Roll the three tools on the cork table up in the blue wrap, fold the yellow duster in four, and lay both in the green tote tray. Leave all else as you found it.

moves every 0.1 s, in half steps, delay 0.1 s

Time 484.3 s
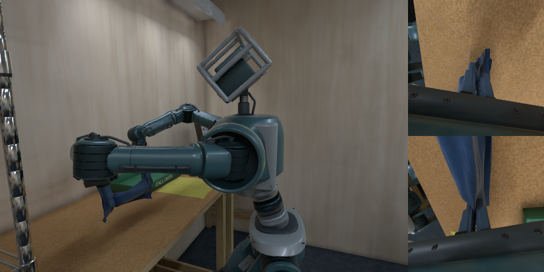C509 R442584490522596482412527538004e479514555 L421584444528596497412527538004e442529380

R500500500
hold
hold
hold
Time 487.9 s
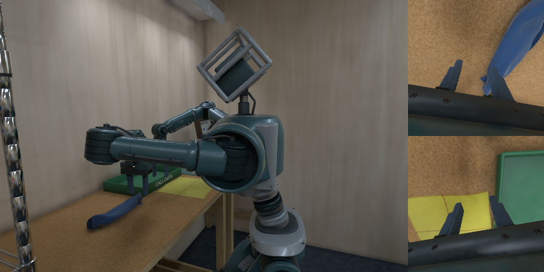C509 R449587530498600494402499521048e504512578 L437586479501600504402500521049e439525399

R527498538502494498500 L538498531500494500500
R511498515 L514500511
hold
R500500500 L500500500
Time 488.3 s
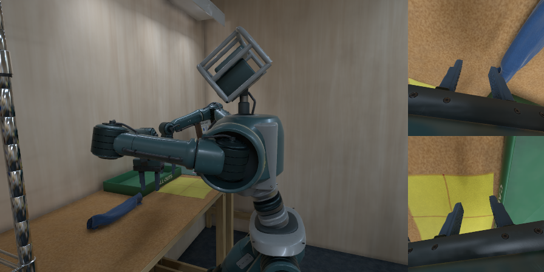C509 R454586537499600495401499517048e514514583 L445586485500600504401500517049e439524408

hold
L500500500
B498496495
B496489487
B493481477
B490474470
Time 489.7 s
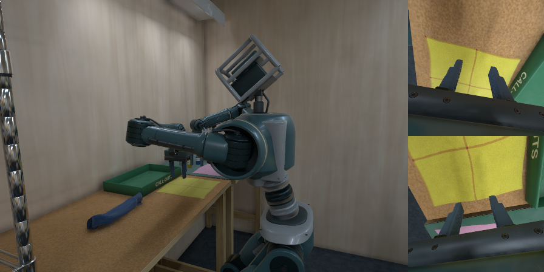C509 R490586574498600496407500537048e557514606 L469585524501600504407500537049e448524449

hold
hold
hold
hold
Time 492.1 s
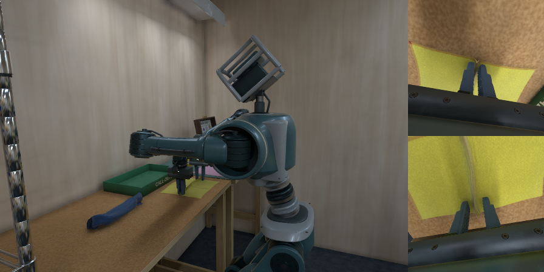C509 R492607574498600496407500538023e555524609 L471606525501600504408500538009e448535453

R504508499498500500490 L504508499500500500500
R502510500498500500493 L502508498
R502510502500500500495
hold
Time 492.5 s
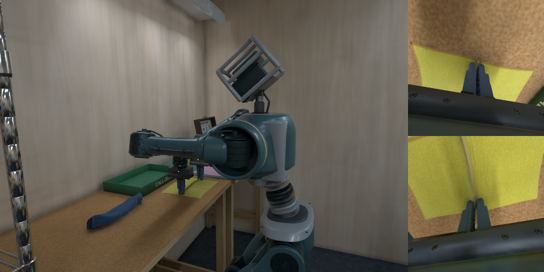C509 R493607573498600496407500538006e556524609 L471606525501600504407499538003e448534453

hold
R506476491 L507474487
R509442479 L509442475
R508420471 L508420473
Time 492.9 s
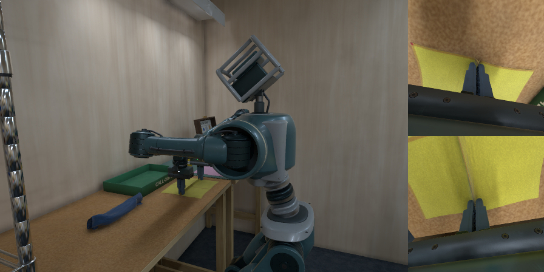C509 R493605573498600496407500538002e557524609 L472605524501600504408500538003e448533452

R510418471 L508418473
R510422473498502500500 L505422475
R510426473e508466493 L507426475
R511432476 L509432477500502500500
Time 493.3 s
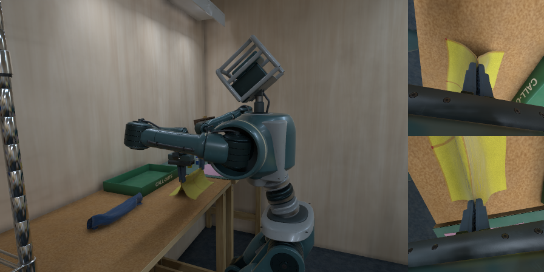C509 R495590568498600496407499538002e560518608 L473589519501600504408500538003e447524446

R509444479 L504444480
R491482492 L489484494
R472520506 L472522506
R459546518 L458548516
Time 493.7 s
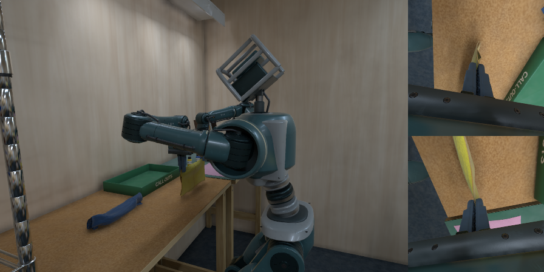C509 R496577563498600496408499539002e560513607 L474577515501600505408499539003e447519442

R455556519 L455554519
R455558519 L455558519
R455558521 L455558519
R455556521e455514488 L455558519
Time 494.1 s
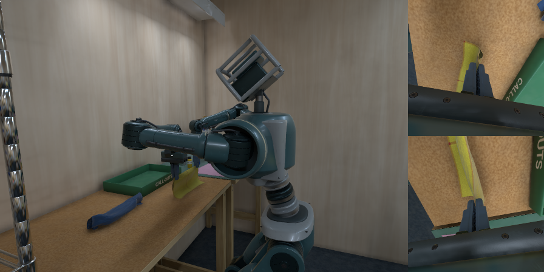C509 R488587566498600496408500539002e552517606 L466586518502600504408500539003e446526443

R455556521e457514489 L455554519e503524517
R455548519502500500500e459518489 L457548517
R459542518 L459540518
R464532517 L462534514
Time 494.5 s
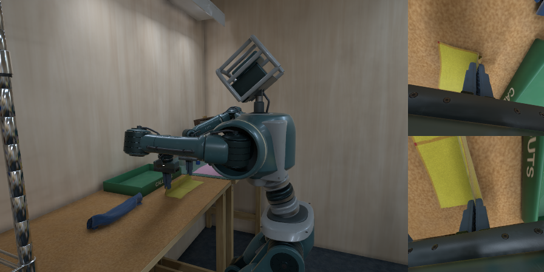C509 R477600571499600496408500539002e542521604 L455599522502600504408500539003e446532446

R468524514 L466526513
R482514508 L482514508
R495510503 L493506503
hold
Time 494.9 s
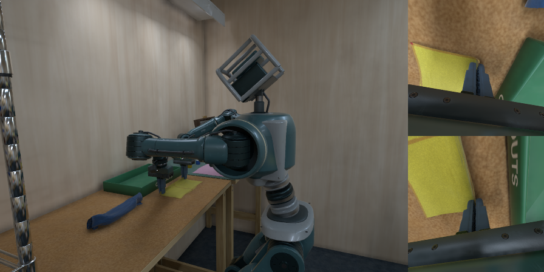C509 R471605573499600496408500539003e537524603 L448605525502600504408500539003e447535449

hold
L500500500
hold
R498500502500500500523 L498500502500500500523
R491500504 L491500504
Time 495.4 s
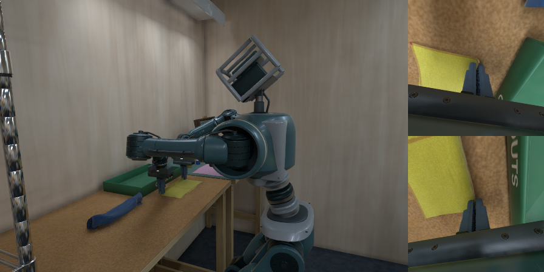C509 R471605574498600496408500539002e537524603 L448605525502600504408500539003e447535449

R489486504500500500522 L487484505500500500525
R491458502 L488458508
R504444493499512504511 L490444510496488499514
R523452480496534507500 L490454510491468496500
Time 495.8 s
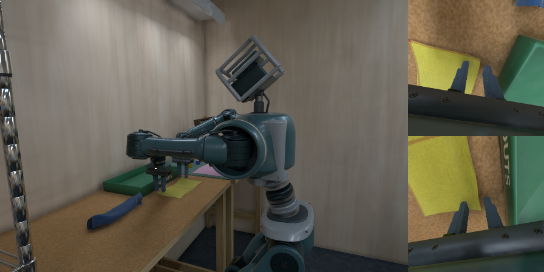C509 R469601574499600496408500539029e537523602 L446601526502600504408500539029e447534450

R541468470496552509508 L491468512487450495508
R553476462496562511500e554478516 L490478516485438495500
R556482457495566513508e554480514 L494482517483434494508
R555484454493568513500e547486510 L498486518483432494500
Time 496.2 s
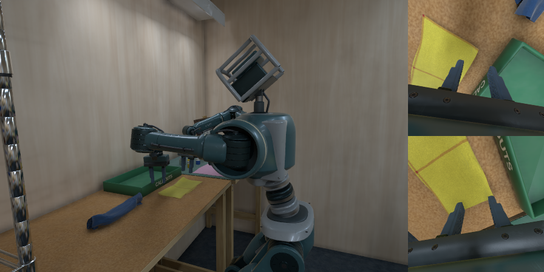C509 R477593568490599496426495567044e546518605 L444593529505600497400505506044e449530457

R543488452493570513510e526488503 L509488524483432494509
R521490447493570513500 L522490531483432494500
R502496443493570513510 L539496539483432494510
R486500440493570513500 L554500544483432492500
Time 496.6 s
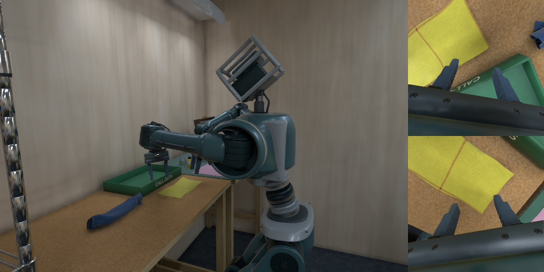C509 R486590558479598500469494595062e552515606 L446590534514598489411508456061e454530467

R478504438493570513510 L566502547483432492511
R477504438493570513500e415486455 L568504547483432494500
R481502447496560511504e427484458 L557504541485442495504
R487500465496540507500 L537502528491462496500
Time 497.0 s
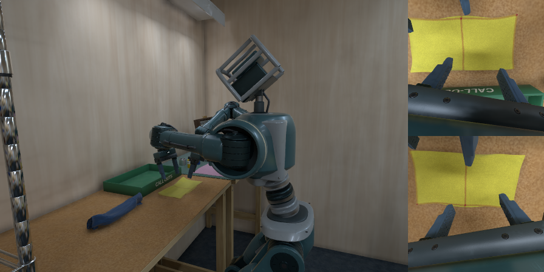C509 R482591545472596508520497598081e537512599 L459590544526596486444503417081e462532479

R494502482497520503500 L519502514496480499500
R497502493498508502500
L500500500
hold
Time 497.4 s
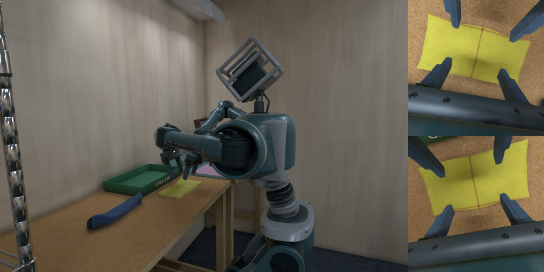C509 R480591540470595513539500592084e530511595 L464591548530595487461500408084e465533482

hold
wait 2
L498500500
hold
hold
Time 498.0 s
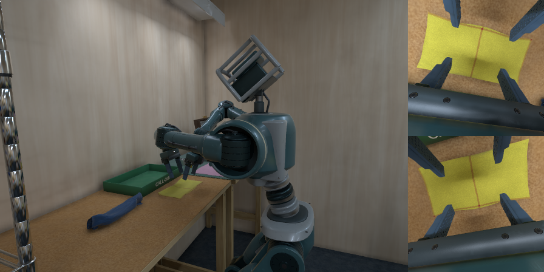C509 R480591540470595512539500592084e530511595 L464591548530595487461500408084e465533482

hold
R498530502502502500500 L498530502500502500500
R496558501502504500500 L497558503500504500500
R496566501 L497566503
R498556500 L498556502
